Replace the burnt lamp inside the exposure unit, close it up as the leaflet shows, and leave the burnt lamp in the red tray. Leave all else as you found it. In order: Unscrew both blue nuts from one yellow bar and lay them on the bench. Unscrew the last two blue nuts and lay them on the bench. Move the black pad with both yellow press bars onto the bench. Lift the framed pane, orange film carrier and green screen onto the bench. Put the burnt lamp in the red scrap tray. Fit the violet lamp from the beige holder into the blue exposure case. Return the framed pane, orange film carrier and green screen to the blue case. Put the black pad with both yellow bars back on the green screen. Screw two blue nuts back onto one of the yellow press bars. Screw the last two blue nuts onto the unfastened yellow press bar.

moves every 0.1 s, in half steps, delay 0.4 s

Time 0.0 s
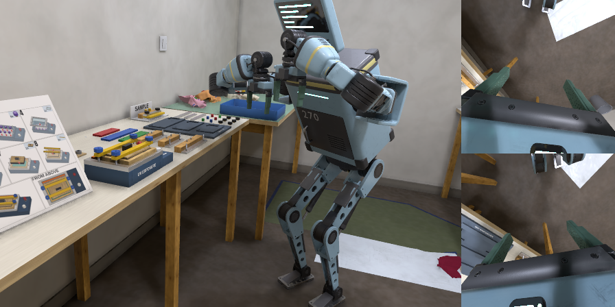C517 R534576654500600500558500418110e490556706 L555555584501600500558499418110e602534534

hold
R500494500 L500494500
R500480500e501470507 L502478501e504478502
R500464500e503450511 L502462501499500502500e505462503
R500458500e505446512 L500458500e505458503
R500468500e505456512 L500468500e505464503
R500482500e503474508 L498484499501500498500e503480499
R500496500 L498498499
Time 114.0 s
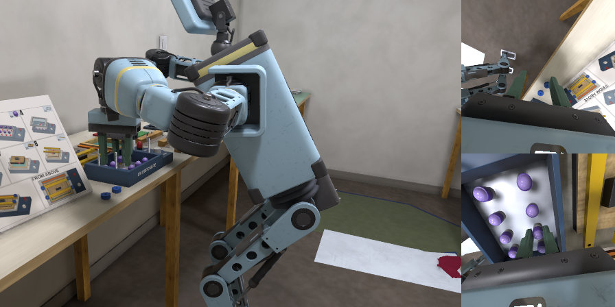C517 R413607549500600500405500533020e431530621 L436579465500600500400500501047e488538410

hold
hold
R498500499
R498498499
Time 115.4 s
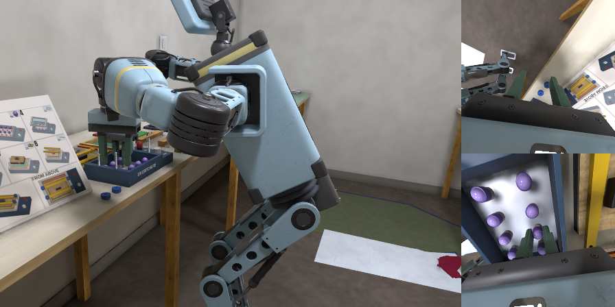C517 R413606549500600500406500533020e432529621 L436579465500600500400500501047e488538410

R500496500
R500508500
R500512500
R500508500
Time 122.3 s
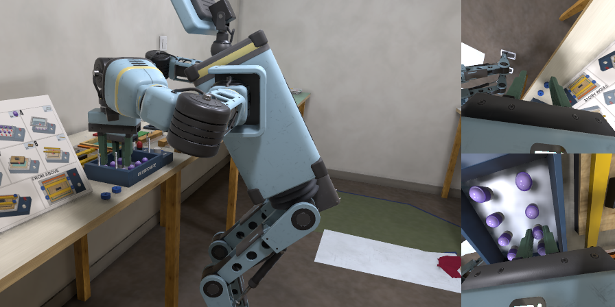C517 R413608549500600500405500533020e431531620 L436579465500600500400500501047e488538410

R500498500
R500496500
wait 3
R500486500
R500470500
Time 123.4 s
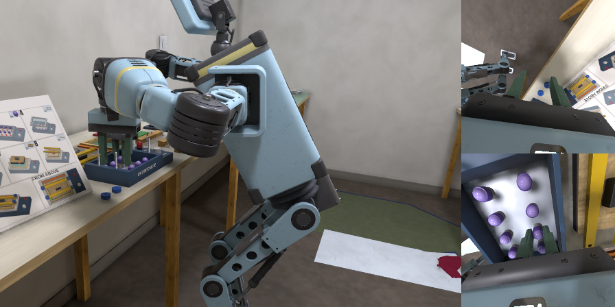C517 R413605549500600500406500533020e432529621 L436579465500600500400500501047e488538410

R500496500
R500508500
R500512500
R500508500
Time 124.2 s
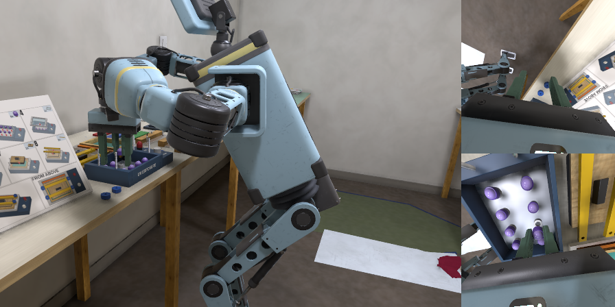C517 R413600549500600500405500533020e432526621 L436579465500600500400500501047e488538410

R498528499
R498526499
R500518500
hold
hold
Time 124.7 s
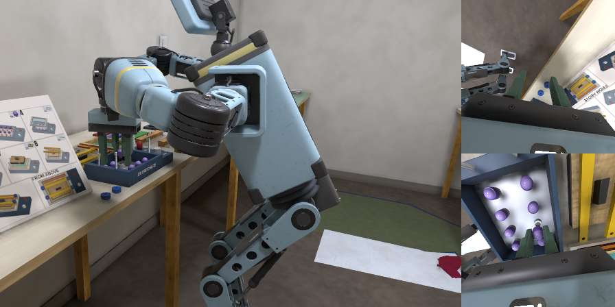C517 R413602549500600500405500533020e432528621 L436579465500600500400500501047e488538410

hold
R500500500
hold
R500504500
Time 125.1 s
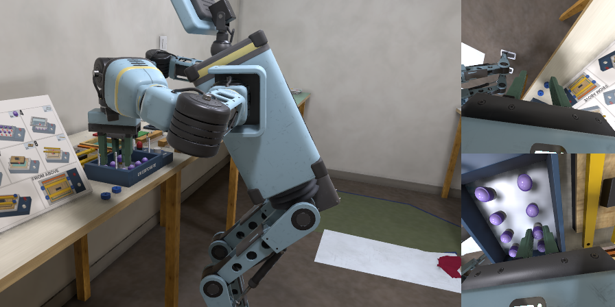C517 R413606549500600500405500533020e431530621 L436579465500600500400500501047e488538410

R500506500
R500508500e500496496
R498508499
R500508500
R500510500
R498512499
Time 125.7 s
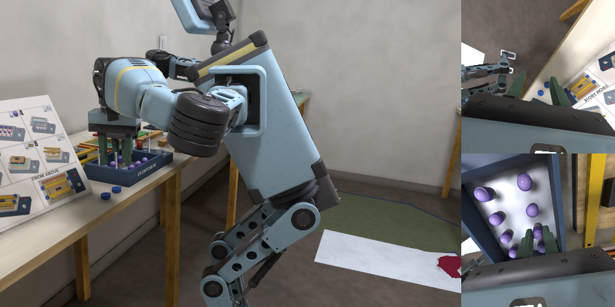C517 R413606549500600500406500533020e431529620 L436579465500600500400500501047e488539410

R500510500
R498514499
R500518500
R498500499
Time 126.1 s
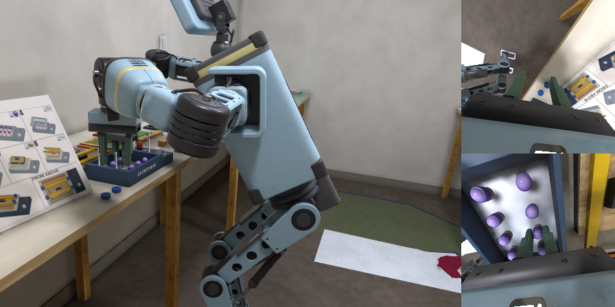C517 R413608549500600500405500533020e431530620 L436579465500600500400500501047e488539410

hold
hold
hold
hold
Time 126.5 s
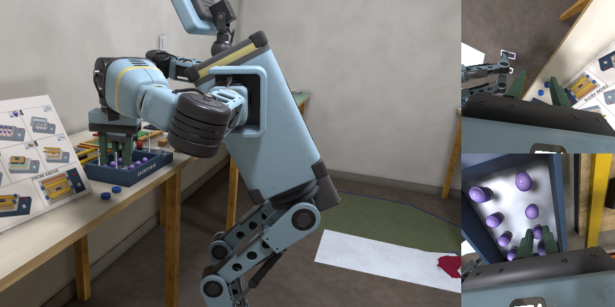C517 R413608549500600500405500533020e431530620 L436579465500600500400500501047e488539410

hold
R498506499
R498508499
R498512499
R498514499
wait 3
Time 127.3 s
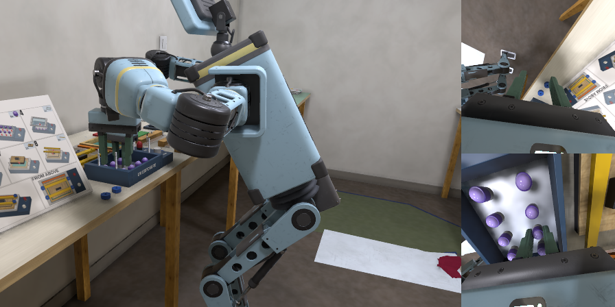C517 R413608549500600500405500533020e431530620 L436579465500600500400500501047e488539410

R498506499
R498498499
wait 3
R498496499
hold
hold
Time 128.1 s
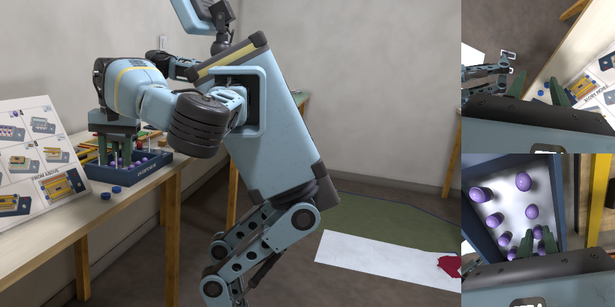C517 R413608549500600500405500533020e431530620 L436579464500600500400500501047e488539410

hold
hold
R498486499
R498474499
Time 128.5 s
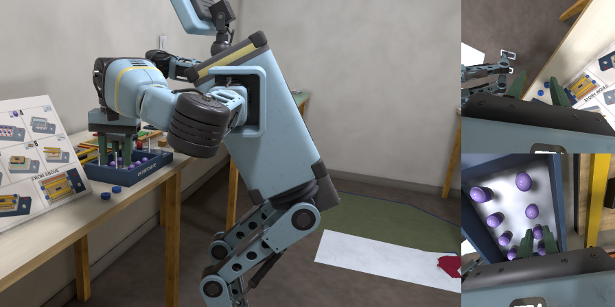C517 R413608549500600500405500533020e431530620 L436579465500600500400500501047e488539410

R499474497
R501480498
R502488501
R502494501
R500496500
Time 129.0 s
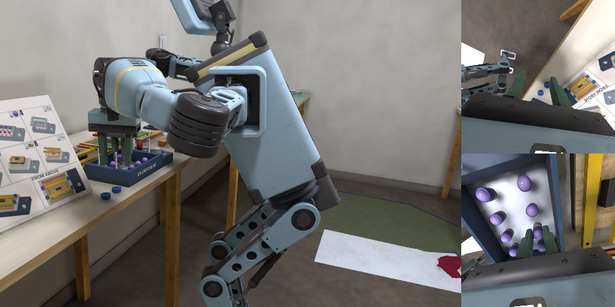C517 R413604549500600500406500533020e432528621 L436579464500600500400500501047e488539410

hold
hold
hold
R502512501
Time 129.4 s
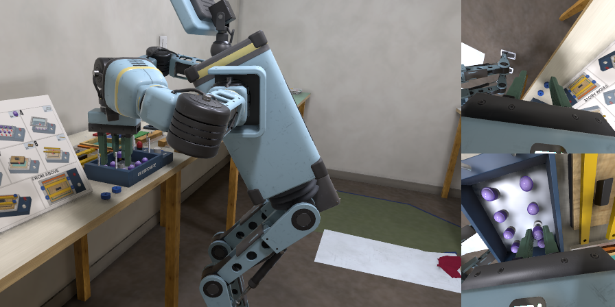C517 R413602549500600500406500533020e432527621 L436579465500600500400500501047e488539410

R504524502
R504522502
R500514500
R500512500
R500514500
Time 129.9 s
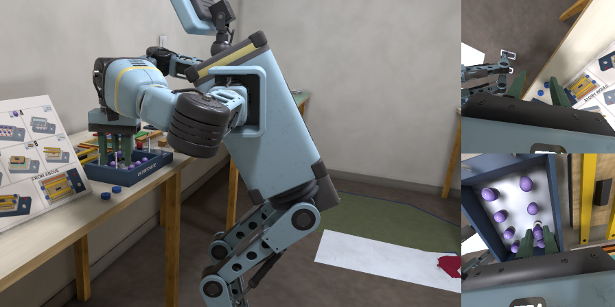C517 R413603549500600500406500533020e432528621 L436579465500600500400500501047e488539410

R500514500
R500514500
R500514500
R502518501
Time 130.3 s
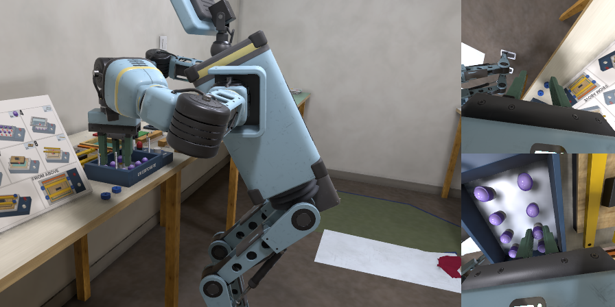C517 R413607549500600500406500533020e431530621 L436579465500600500400500501047e488539410

hold
hold
hold
R502510501
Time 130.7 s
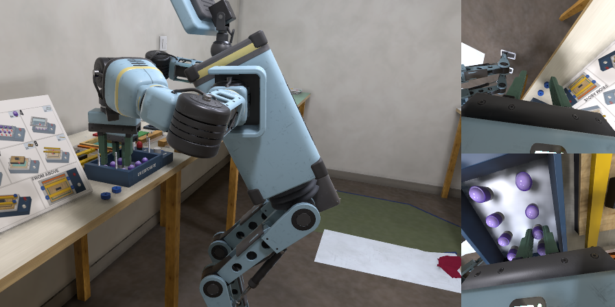C517 R413608549500600500406500533020e431531621 L436579465500600500400500501047e488539410

R502504501500500500515
R502502501500500500509
R500500500
hold
hold
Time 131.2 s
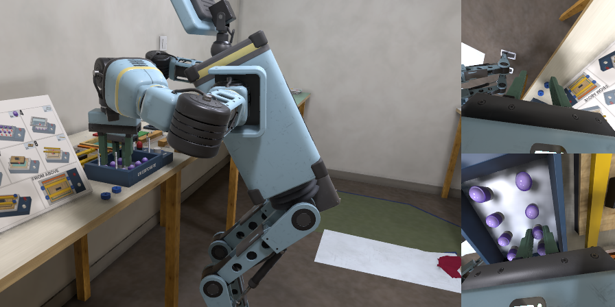C517 R413609549500600500406500533029e431531621 L436580464500600500400500501047e488539410

R498496499
R500492500
hold
R500498500
R500500500500500500487
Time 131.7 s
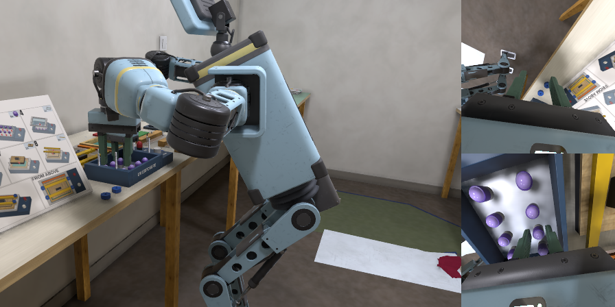C517 R413608549500600500406500533029e431531621 L436579465500600500400500501047e488539410

hold
hold
hold
hold
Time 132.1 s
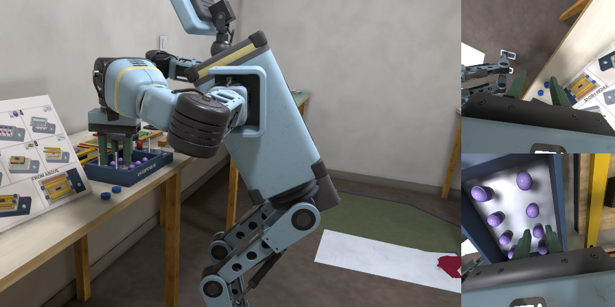C517 R413608549500600500406500533027e431530621 L436579465500600500400500501047e488539410

R500500500501500498494
hold
R501500498500500500500
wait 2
R500502500
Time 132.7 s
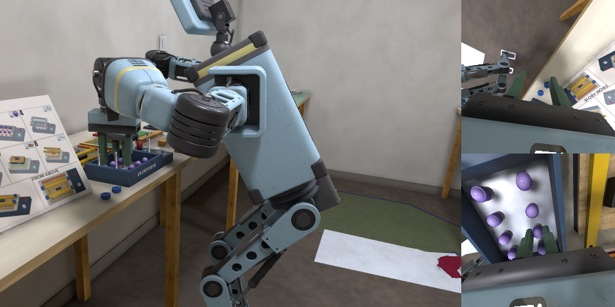C517 R413608549500600500406500533020e431530621 L436579465500600500400500501047e488539410

R500506500
R500508500
R501512498
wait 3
R500504500
R500498500
hold
hold
R500498500
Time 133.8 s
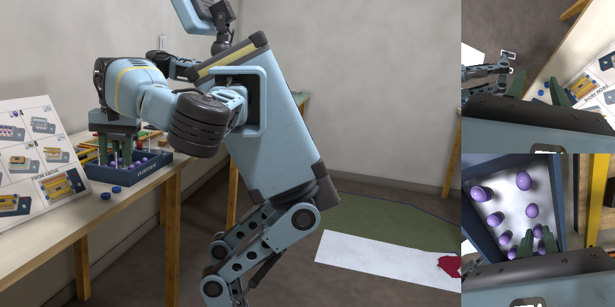C517 R413608549500600500406500533020e431530621 L436579465500600500400500501047e488539410

hold
hold
R500492500
R500484500
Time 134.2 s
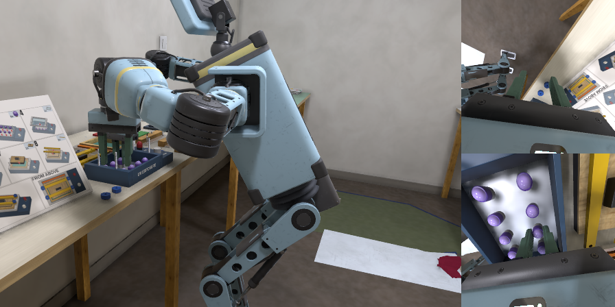C517 R413607549500600500405500533020e431530621 L436579464500600500400500501047e488539410

R500478500
R502478501
R500486500
R500494500
R500502500
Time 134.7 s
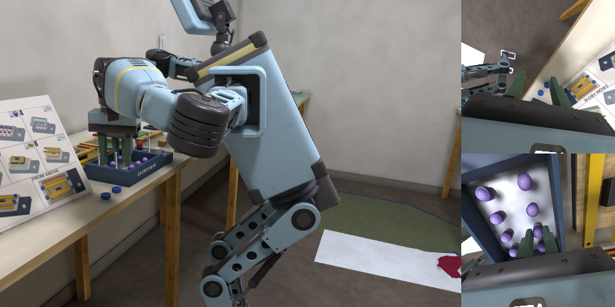C517 R413604549500600500406500533020e432529621 L436579465500600500400500501047e488539410

R500506500e499496497
R500512500
R500514500
R500514500
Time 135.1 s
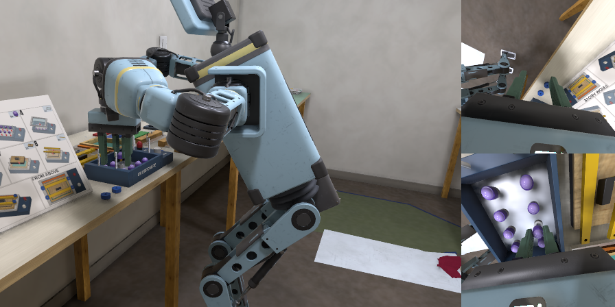C517 R413602549500600500405500533020e432528621 L436579465500600500400500501047e488539410

R500512500
R500512500
R500512500
R500510500
